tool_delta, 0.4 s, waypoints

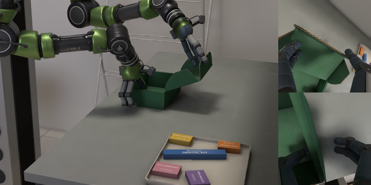R -2 549 1365, 11 98 -18, -47 -11 -88, 40, tips 0 -29 130, 12 28 131, -12 28 131. L 208 406 1418, 51 82 -26, 5 -34 -94, 105, tips 0 60 147, 12 -63 146, -12 -63 146. Base. Camera 558, 1 35 94, 100 -2 0

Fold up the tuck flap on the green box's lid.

R497500509497499500513t500486505i500501500m500499500 L512519490516489472503t500503499i500500500m500500500 B500500500
